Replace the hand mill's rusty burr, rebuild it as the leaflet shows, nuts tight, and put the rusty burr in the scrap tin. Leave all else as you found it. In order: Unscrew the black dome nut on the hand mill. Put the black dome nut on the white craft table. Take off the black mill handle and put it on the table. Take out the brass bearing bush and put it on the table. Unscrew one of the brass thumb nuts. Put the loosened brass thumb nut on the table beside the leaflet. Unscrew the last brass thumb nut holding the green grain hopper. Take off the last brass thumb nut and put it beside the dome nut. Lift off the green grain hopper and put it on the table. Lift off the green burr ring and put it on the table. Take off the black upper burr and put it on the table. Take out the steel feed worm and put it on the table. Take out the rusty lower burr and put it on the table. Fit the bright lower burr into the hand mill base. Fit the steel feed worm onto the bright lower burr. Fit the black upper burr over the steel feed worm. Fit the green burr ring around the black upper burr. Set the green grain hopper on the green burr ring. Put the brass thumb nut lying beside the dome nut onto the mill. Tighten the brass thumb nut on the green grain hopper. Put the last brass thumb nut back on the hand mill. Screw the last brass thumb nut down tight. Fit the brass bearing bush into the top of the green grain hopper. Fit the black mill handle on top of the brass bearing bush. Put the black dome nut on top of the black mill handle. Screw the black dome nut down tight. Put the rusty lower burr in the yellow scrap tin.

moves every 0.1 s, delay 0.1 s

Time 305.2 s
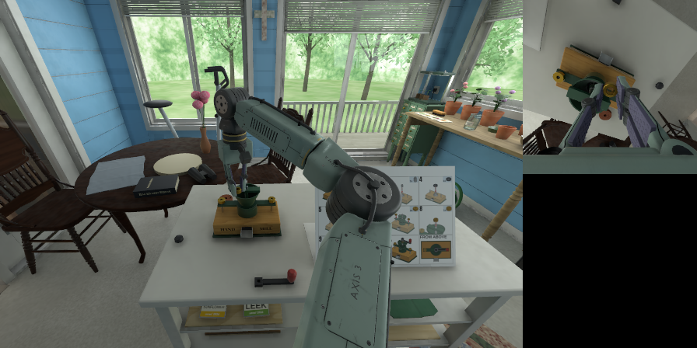C529 R481585382499600499411499454021e540552322

R510499527501486499500
R505504513501493499500
R502503505
hold
hold
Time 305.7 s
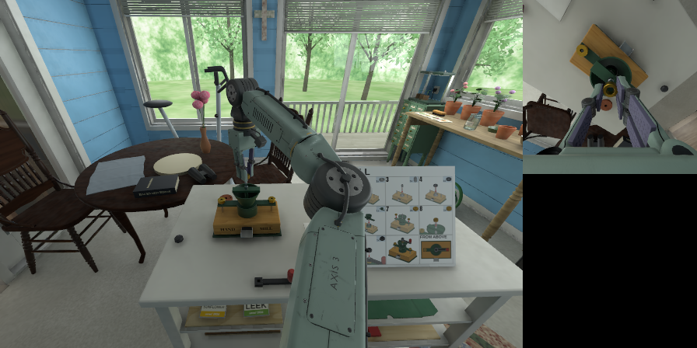C529 R487581397500600500426500433021e532552326

hold
hold
R499509500
R498518500
R499523500e509509499
R500521500
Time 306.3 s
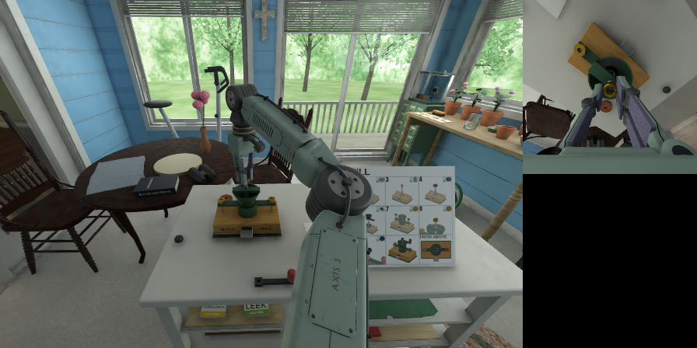C529 R487586397500600500426500433021e534554326

R500515500
R500511500
R500506500
hold
hold
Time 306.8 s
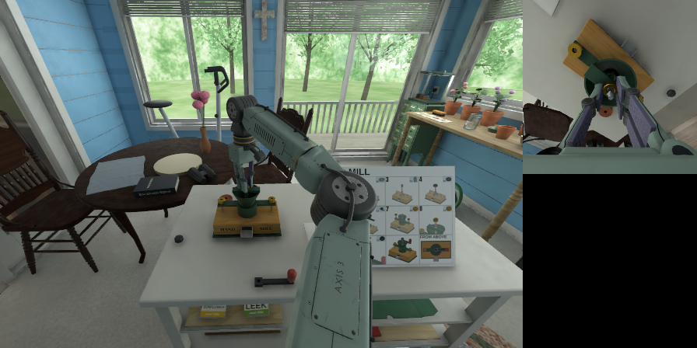C529 R487591397500600500426500433021e536557326

R500501500500499500517
hold
hold
hold
hold
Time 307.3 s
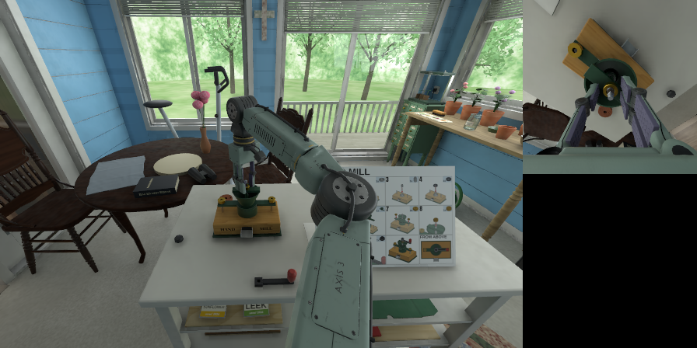C529 R487592397500600500426500433038e536557326

hold
R500494500
R500482500
R501473495501497500500
R502471485500492500500
R506482471500487500500e522491486
